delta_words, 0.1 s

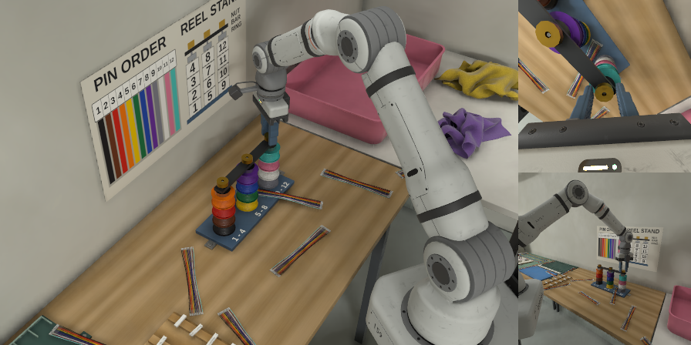R 37 946 1206, 0 100 -1, -38 1 93, 34. Base. Camera 1896, 1 66 75, 100 -1 0

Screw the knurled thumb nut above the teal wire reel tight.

R right 0 ccw 31 B500500500
